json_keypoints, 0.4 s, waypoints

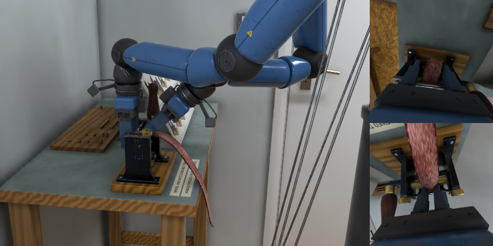R 448 -106 141, 71 -10 -70, 13 99 0, 17. L 503 -118 107, 0 0 -100, -14 -99 0, 56. Base. Camera 361 943 514, 0 -95 -32, -100 0 1
{"right": {"points": [362.7, -94.9, 224.4, 445.7, -124.9, 140.9, 450.6, -87.8, 140.8]}, "left": {"points": [503.7, -117.6, 227.1, 498.1, -155.2, 107.1, 508.5, -79.9, 107.1]}, "base": [0.0, 0.0, 0.000]}

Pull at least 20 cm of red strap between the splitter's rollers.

{"right": {"points": [363.4, -95.0, 225.0, 446.0, -123.9, 141.0, 450.7, -88.4, 141.1]}, "left": {"points": [503.6, -117.4, 224.3, 498.7, -152.7, 104.3, 508.4, -82.4, 104.2]}, "base": [0.1, 0.2, 0.000]}
